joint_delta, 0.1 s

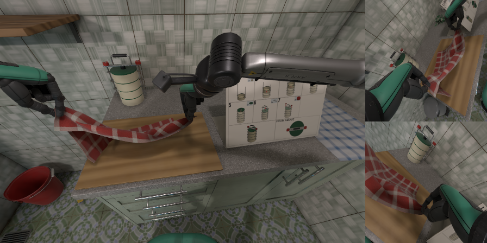R joints 103 41 -88 124 -113 76 -113, 427 -17 1090, 0 0 -100, 94 34 0, 0, tips 15 40 123, 17 54 124, 7 45 63, -10 43 56, -22 42 51. L joints 42 121 -24 130 126 -51 -9, 358 304 1158, -1 -1 -100, -86 51 0, 0, tips 8 -46 121, 18 -50 124, 7 -46 62, -11 -43 55, -22 -42 51. Torso joints 304. Base. Head 0 40. Camera 114 0 1363, 72 0 -69, 0 -100 0

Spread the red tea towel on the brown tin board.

R524514525503540526491500t505533482i507468481m500500500r500500500l500500500 L502494521486513473497500t509490497i502511495m500500500r500500500l500500501 B500500500
